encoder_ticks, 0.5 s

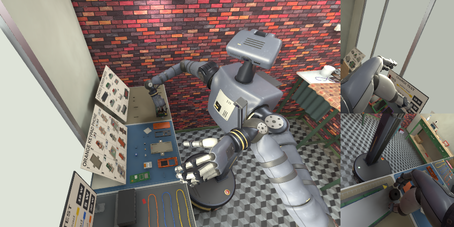R joints -17 68 1 100 102 -89 -108, 302 -414 910, 0 0 -100, -39 92 0, 43, tips 15 18 125, 24 76 126, 6 76 125, -10 40 66, -21 39 60. L joints 73 67 -33 143 -142 89 -60, 484 244 1409, 81 -46 -38, -58 -73 -35, 96, tips 15 12 123, 21 -106 124, 4 -106 125, -13 -107 122, -28 -104 102. Torso joints 798. Base. Camera 613 428 1805, -29 -63 -72, -91 40 1
1859,2824,2063,3184,3206,1038,819,43,15,18,125,24,76,126,6,76,125,-10,40,66,-21,39,60,2880,2814,1671,3680,437,3056,1367,96,15,12,123,21,-106,124,4,-106,125,-13,-107,122,-28,-104,102,798,0,0,2048

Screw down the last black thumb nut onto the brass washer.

2276,2838,1594,3213,3046,826,405,43,15,17,125,23,75,125,6,76,125,-10,40,66,-21,39,60,2881,2814,1671,3680,437,3056,1367,96,15,12,123,21,-106,124,4,-106,125,-13,-107,122,-28,-104,102,798,0,0,2048
